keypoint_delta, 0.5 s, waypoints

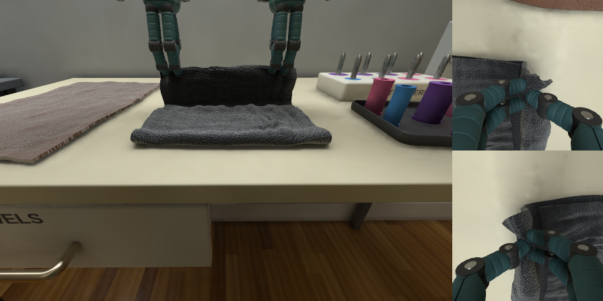R 99 47 401, 1 100 0, 0 0 -100, 0, tips 0 -5 142, 12 6 144, -12 6 144. L -101 48 394, 1 100 0, 0 0 100, 0, tips 0 6 141, 12 -8 144, -12 -8 144. Base. Head 0 30. Camera 927, 0 50 87, 100 0 0

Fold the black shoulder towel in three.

R500497475501500500501500500t500532475i500474484m500473484 L500496477500500500500500500t500470476i500527483m500528483 B500500500 E500500
